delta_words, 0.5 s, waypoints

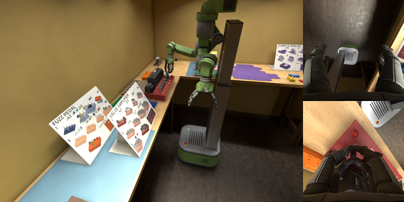R 150 598 1569, -12 99 -7, 49 -1 -87, 0, tips 19 -6 146, 18 7 147, -18 8 146, -18 -5 146. L 282 518 806, 0 100 0, -98 0 19, 126, tips 18 74 147, 18 -74 147, -18 -74 147, -18 74 147. Base. Camera 722, -2 51 86, 100 4 0

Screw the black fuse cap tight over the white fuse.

R left 8 down 1 away 7 ccw 31t500502499i500497499m500498499r500503499 L left 1 B500500500
